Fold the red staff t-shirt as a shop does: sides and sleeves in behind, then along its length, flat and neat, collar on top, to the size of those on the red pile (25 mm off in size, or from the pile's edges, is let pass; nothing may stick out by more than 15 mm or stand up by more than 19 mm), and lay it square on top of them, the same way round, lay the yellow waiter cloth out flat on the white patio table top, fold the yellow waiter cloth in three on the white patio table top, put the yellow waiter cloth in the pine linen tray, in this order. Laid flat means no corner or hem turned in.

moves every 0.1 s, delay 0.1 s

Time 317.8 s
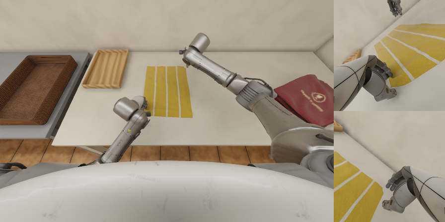C561 R535637419500600506494494600036t514525634i525576635m506577635r489577631e587597318 L466655336500600501492501400036t514474634i525422636m506422635r489423632e421644245 E500560

hold
Li500501499
Li500501499
Lt500499500
hold
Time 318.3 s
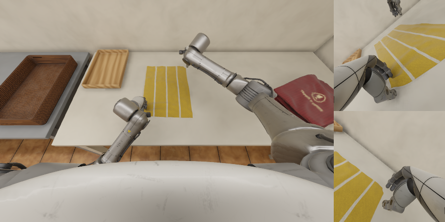C561 R534637419500600506494494600036t514525634i525576635m506577635r489578631e587597318 L466655336500600501492501400035t514475634i525424635m507424635r489423632e421644245 E500560

Rt500499500i500501500m500501500r500501500 Lt500499501i500499501
R499500499500501500500 L500500499
R498501500500502500500 L500499499m500500501
R495503501500504500500i500501500 L500498499
R492504501499507500500 L500497500
R491507501499508500500 L500495500
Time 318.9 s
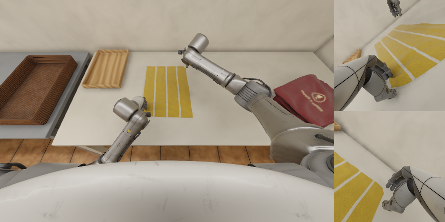C561 R533638420500600505498495600037t514524634i525577635m506578636r489578631e583598319 L466655336500600500492500400035t514475634i525423636m507424636r489423632e421644246 E500560

R491509502499509500500 L500493499
R490512502499510500500 L500492499
R490512502499510500500 L500491499
R491513502499510500500 L500489499
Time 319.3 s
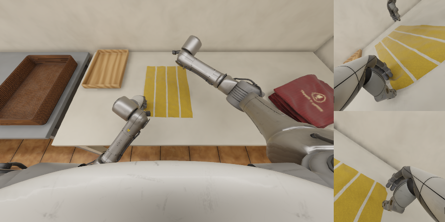C561 R529643421500600503513497599038t514524634i525578635m506578636r489578631e575599320 L466652336500600500492500400035t514475634i525423636m507424636r489423632e421643247 E500560

R492514502499509500500 L500488498
R493515501499508500500 L499488495
R494514501499507500500 L498487492
R495512500500506500500 L498488490
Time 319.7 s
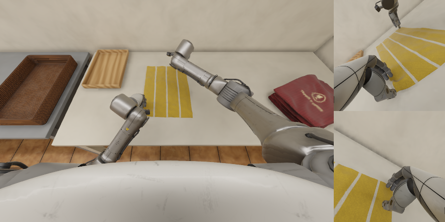C561 R526649422500600500526500597038t514524634i525578635m506578636r489578631e566600321 L466647335500600500492500400035t514475634i525423636m507424636r489423632e422643248 E500560

R497510500500504500500 L498490490
R498508499500503500500 L498493492499500500500
R499504499 L499495495
hold
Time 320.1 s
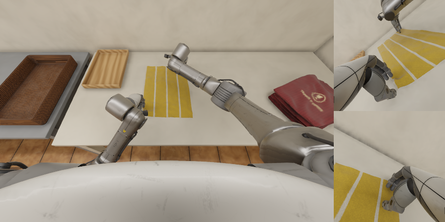C561 R524654422499600500532500595038t514524634i525578635m506578636r489578631e562600321 L465643331500600500492500400035t514475634i525423636m507424636r489423632e422643248 E500560

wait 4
R501499499
hold
hold
hold
R501499498
R501501498
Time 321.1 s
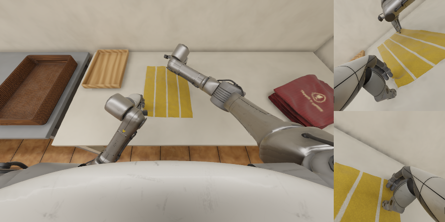C561 R524654422500600500532500595038t514524634i525578635m506578636r489578631e562600321 L465643331500600499492499400035t514475634i525423636m507424636r489423632e422643248 E500560

R500502499
R500503499
R500503499
R500503499
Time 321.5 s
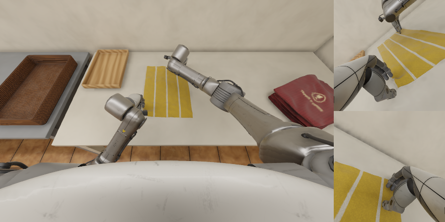C561 R524655422500600500532500595038t514524634i525578635m506577635r489578631e562600321 L465643331500600499492500400035t514475634i525423636m507424636r489423632e422643248 E500560

hold
hold
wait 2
Rt501503500i500497500m500497500r500497500
Rt501505500i500495500m500495500r500495500
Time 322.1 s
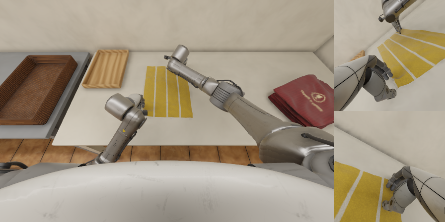C561 R524655423500600500531500595037t514524634i525577635m506577635r489578631e561600321 L465643332500600500492500400035t514475634i525423636m507424636r489423632e422643249 E500560

Rr500495500
R501503498t501505500i500495500m500495500r500495500
Rt501505500i500495500m500495500r500495500
Rt501505500i500495500m500495500r500495500
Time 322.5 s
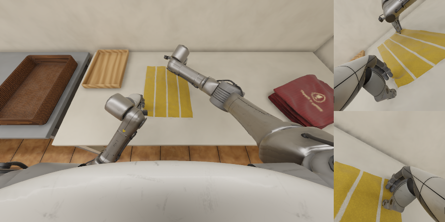C561 R524655423499600500531500595028t515527634i525571635m506570635r489571631e562600321 L465643332500600500492500400035t514475634i525423636m507424636r489423632e422644249 E500560

Rt501505500i500495500m500495500r500495500
R501502499t501506500i500495500m500495500r500495500
Rt501506500i500495500m500495500r500495500
Rt501506500i500495500m500495500r500495500
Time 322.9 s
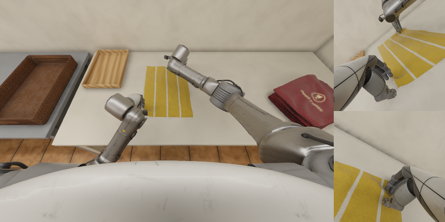C561 R524655423499600500531500595017t515531635i525565636m506564635r489565631e562600321 L465643332500600500492500400035t514475634i525423636m507424636r489423632e422643249 E500560

Rt501506500i500495500m500495500r500495500
Rt501507500i500494500m500495500r500495500
Rt501507500i500494500m500495500r500495500
Rt501507500i500494500m500495500r500495500
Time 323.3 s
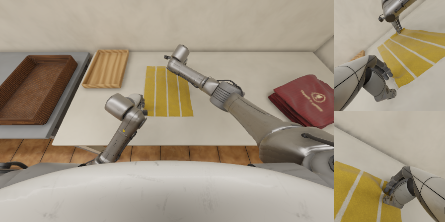C561 R524655423499600500531500595006t516536635i525559636m506558635r489559631e562600321 L465643332500600500492500400035t514475634i525423636m507424636r489423632e422644249 E500560

Rt501508499i500494499m500495500r500495500
R501502499t501508499i500494499m500495500r500495500
Rt501505498i499498499m500499499r500496500
Rt502513496i498494498m500497498
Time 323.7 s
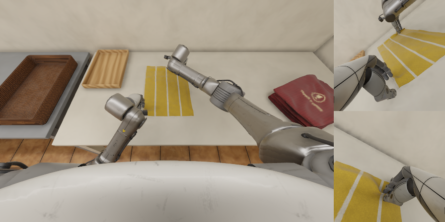C561 R524655423499600500531500595000t516539636i526555636m506555636r489553632e562600321 L465643331500600500492500400035t514475634i525423636m507424636r489423632e422643249 E500560

Rt503522493i497489496m500494497
Rt503527490i496486494m499492496
Rt503527490m499492496
Rt503527490
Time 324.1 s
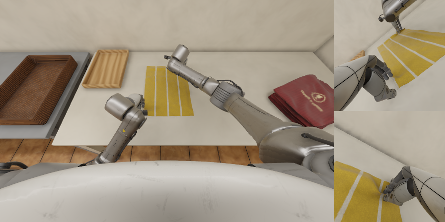C561 R524655423500600500532500595000t517540635i523555636m506556636r489552632e562600321 L465643331500600500492500400035t514475634i525423636m507424636r489423632e422643249 E500560

Rt503526490
Rt503526490
Rt503526490
Rt503526490
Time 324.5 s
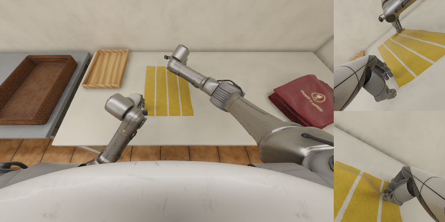C561 R524655423500600500532500595000t517540635i523555636m506556636r489552632e562600321 L465643331500600500492500400035t514475634i525423636m507424636r489423632e422643249 E500560

Rt503526490
Rt503526490
Rt503526490
Rt503526490
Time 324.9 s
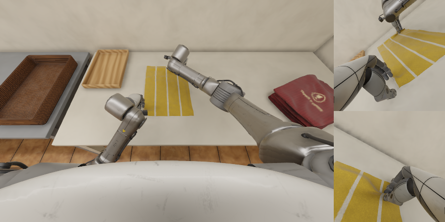C561 R524655423500600500532500595000t517540635i523555636m506556636r489552632e562600321 L465643331500600500492500400035t514475634i525423636m507424636r489423632e422643249 E500560

Rt503526490
Rt503526490
Rt503526490
Rt503526490
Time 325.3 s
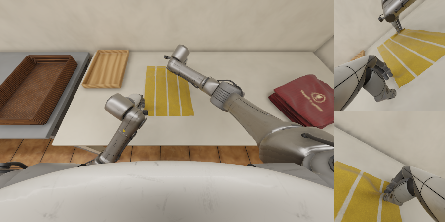C561 R524655423500600500532500595000t517540635i523555636m506556636r489552632e562600321 L465643331500600500492500400035t514475634i525423636m507424636r489423632e422643249 E500560

Rt503526490
Rt503526490
Rt503526490
Rt503526490
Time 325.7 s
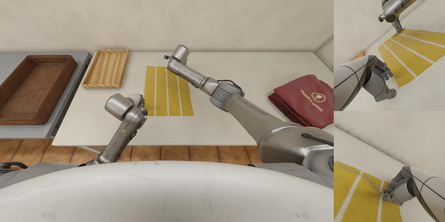C561 R524655423500600500532500595000t517540635i523555636m506556636r489552632e562600321 L465643331500600500492500400035t514475634i525423636m507424636r489423632e422643249 E500560

Rt503526490
Rt503526490
Rt503526490
R501498499t503526490
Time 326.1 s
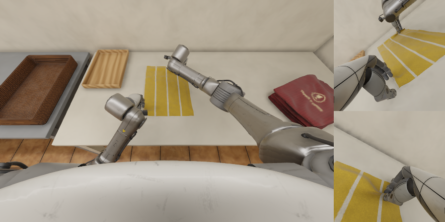C561 R524655423500600500532500595000t517540635i523555636m506556636r489552632e562600321 L465643331500600500492500400035t514475634i525423636m507424636r489423632e422643249 E500560

R501495499t503526490
R500491498t503526490
R500485497t503526490
R500481497t503526490
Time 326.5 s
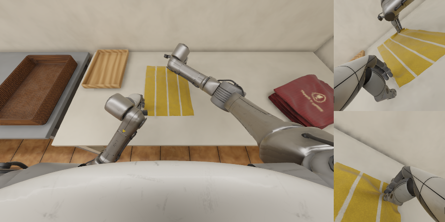C561 R524652422500600500532500595000t517540635i522555636m506556636r489552632e563600321 L465643331500600499492499400035t514475634i525423636m507424636r489423632e422643248 E500560

R500480497t503526490
R500482497t503526490
R499485498t503526490
R499489498t503526490
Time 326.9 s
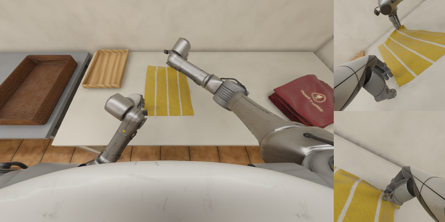C561 R524644421500600500531500595000t517540635i522555636m506556636r489552632e565599322 L465643331500600499492499400035t514475634i525423636m507424636r489423632e422643248 E500560

Rt503526490
R500500499t503526490
R499506499t503526490
R498510497t503526490
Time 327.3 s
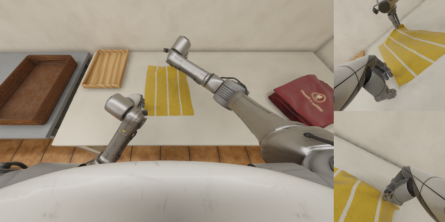C561 R524644421500600500532500595000t517540635i522555636m506556636r489552632e564599322 L465643331500600499492499400035t514475634i525423636m507424636r489423632e422643248 E500560

R498512495t503526490
R497513493t503526490
R497513491t503526490
R496512491t503526490
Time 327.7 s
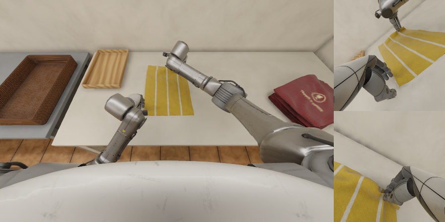C561 R522650419500600500532500595000t517540635i522555636m506556636r489552632e564602319 L465643331500600499492499400035t514475634i525423636m507424636r489423632e422643248 E500560

R496510491t503526490
R496509491t503526490
R497507493t503525490
R498503495t503525490
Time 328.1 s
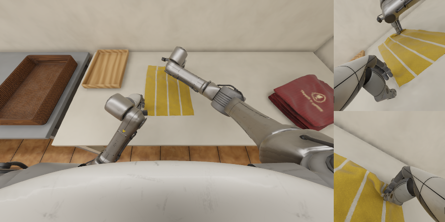C561 R521655416500600500532500595000t517541635i522555636m506556636r489552632e564605317 L465643331500600499492499400035t514475634i525423636m507424636r489423632e422643248 E500560

Rt503525490
Rt503525490
R500500499t503525490
Rt503525490
Rt503523491i500488495m500493496r500501500
Rt500508496i502501499m500504498r500509500
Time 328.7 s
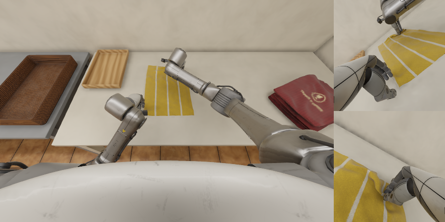C561 R520655415500600500532500595000t517541635i523555636m506557636r489552632e563605317 L465643331500600499492499400035t514475634i525423636m507424636r489423632e422643248 E500560

Rt498490499i502517501m500516500r500520501
Rt497481499i500522500m500518499r500522500
Rt497479501i500520500m500515500
Rt498488500i500513499m500509500r500510499
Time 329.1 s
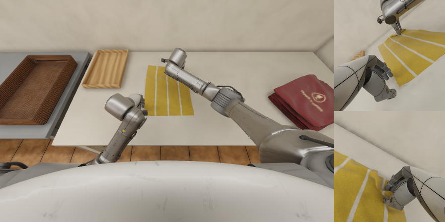C561 R520655415500600500531500595032t515526634i525575636m507575635r489574632e564605317 L465643331500600499492499400035t514475634i525423636m507424636r489423632e422643248 E500560

Rt499497500i500505499m500504500
Ri500501500
hold
hold
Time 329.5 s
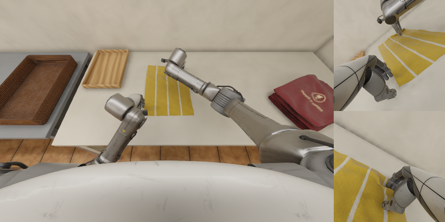C561 R520655415500600500532500595040t514523634i525579635m507579635r489579631e564605317 L465643331500600499492499400035t514475634i525423636m507424636r489423632e422643248 E500560

hold
R501500499
R501502499
R500502499
R500503499
hold
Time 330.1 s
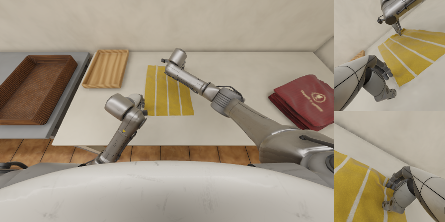C561 R520655416500600500531500595039t514523634i525579635m507578635r489579631e563605317 L465643331500600500492500400035t514475634i525423636m507424636r489423632e422643249 E500560

hold
R500502499
hold
R500501498 L500499499
Rm499501500
hold
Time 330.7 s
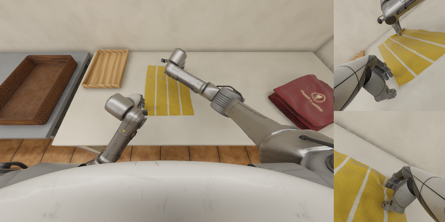C561 R520655416500600500531500595039t514523634i525579635m507578635r489579631e563605317 L465643331500600499492500400035t514475634i525423636m507424636r489423632e422643249 E500560

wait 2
R501498499i500499500m501500500
R501496499
R500490499
R500484499
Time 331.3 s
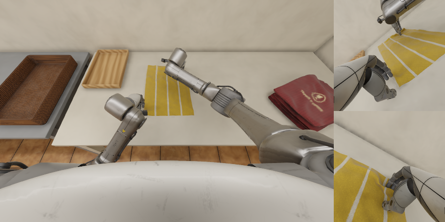C561 R520654415500600500532500595039t514523634i525578635m507579635r489579631e564605317 L465643331500600499492499400035t514475634i525423636m507424636r489423632e422643248 E500560

R501480499i500501500
R503479499500498500500
R507479500500495499500
R511482501500492499500
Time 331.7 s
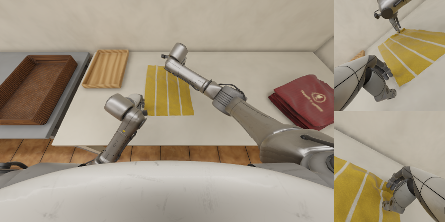C561 R521646415500600501529500596040t514523634i525579635m507579635r489579631e567603319 L465643331500600499492500400035t514475634i525423636m507424636r489423632e422643248 E500560

R513486501500491500500
R514489501500491500500
R514491502500490500500
R513493501500490500500
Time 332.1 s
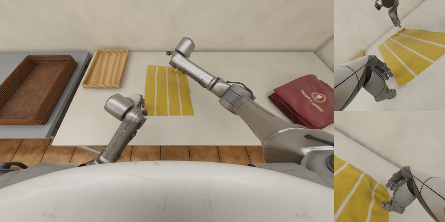C561 R527641416501600501516499599040t514523634i525579635m507579635r489579631e575601319 L465643331500600499492499400035t514475634i525423636m507424636r489423632e422643248 E500560

R513495501501491500500
R511497501501492500500
R507498500500495501500
R504498500500497501500
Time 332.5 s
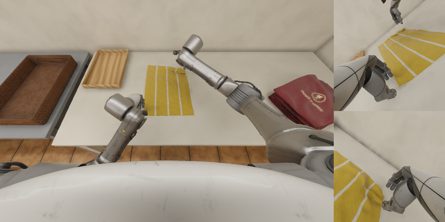C561 R532639417501600502503498600040t514523634i525579635m507579635r489579631e580601318 L465643331500600499492499400035t514475634i525423636m507424636r489423632e422643248 E500560

R502499499
hold
hold
hold
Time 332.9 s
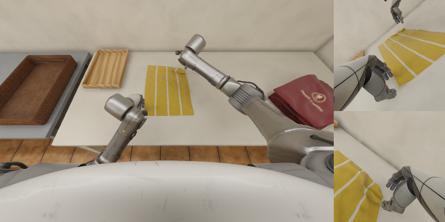C561 R532639417500600502501498600040t514523634i525579635m507579635r489579631e581601318 L465643331500600499492499400035t514475634i525423636m507424636r489423632e422643248 E500560

R500499499
B501500500
B508499500
B520497499
B532495498
B538494498
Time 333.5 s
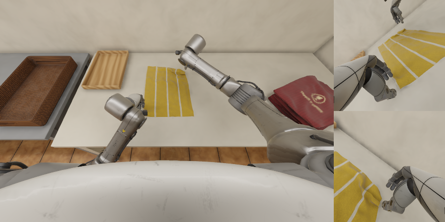C561 R532638419500600502501498600040t514523634i525579635m507579635r489579631e582601322 L465643332500600500492500400035t514475634i525423636m507424636r489423632e423644253 E500560

B538494499
B532496499
B519498499
hold
